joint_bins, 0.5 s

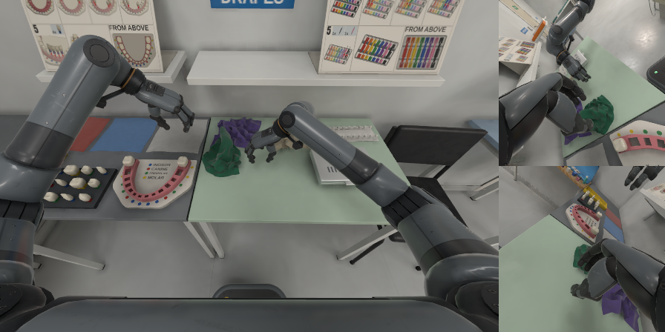R joints 41 36 -39 96 76 -74 -37, 563 -42 902, 0 0 -100, 8 100 0, 40, tips 17 19 124, 26 75 125, 6 75 124, -13 40 66. L joints 37 55 -12 106 95 -92 -49, 558 221 1061, 14 2 -99, -2 100 1, 41, tips 16 -18 123, 26 -75 124, 6 -75 124, -13 -40 67. Torso joints 673. Base. Head 0 52. Camera 125 0 1420, 61 0 -79, 0 -100 0

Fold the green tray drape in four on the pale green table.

154 82 105 69 124 138 104 107 128 128 128 128 128 128 128 128 128 128 128 128 90 136 139 143 127 140 139 109 128 128 128 128 128 128 128 128 128 128 128 128 128 128 128 128 128 128
